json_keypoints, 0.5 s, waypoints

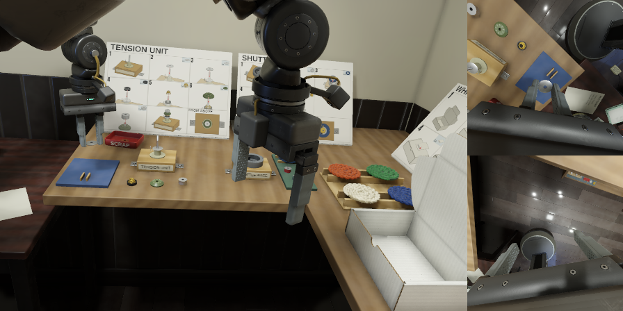R 565 -238 217, 0 0 -100, 0 -100 0, 110. L 466 273 107, 0 0 -100, -100 2 0, 26. Camera 268 -554 462, 55 73 -41, 82 -56 10
{"right": {"points": [564.8, -238.4, 337.3, 564.8, -173.3, 217.3, 564.8, -303.3, 217.3]}, "left": {"points": [465.1, 273.3, 227.4, 442.4, 273.4, 107.3, 488.7, 272.3, 107.5]}}

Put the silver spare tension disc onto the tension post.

{"right": {"points": [565.6, -238.0, 336.9, 565.6, -173.0, 216.9, 565.5, -303.0, 216.9]}, "left": {"points": [635.6, 284.0, 240.4, 619.5, 275.5, 120.4, 651.3, 293.5, 120.4]}}
